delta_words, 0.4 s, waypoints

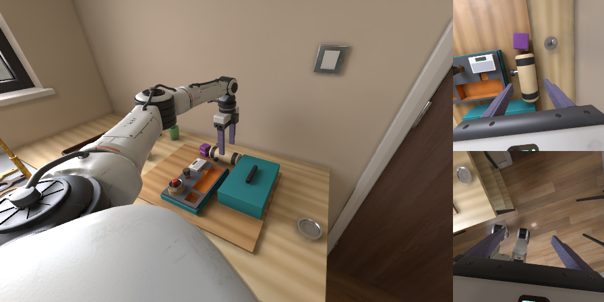R 309 276 -63, 0 100 0, 58 0 -81, 128. L 2 426 655, 0 100 0, 47 0 88, 83. Base. Head 54 34. Camera 1278, 0 57 82, 100 0 0

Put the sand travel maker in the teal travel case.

R right 0 L left 4 down 36 away 1 tipaway 0 close 11 B500500500 E499500
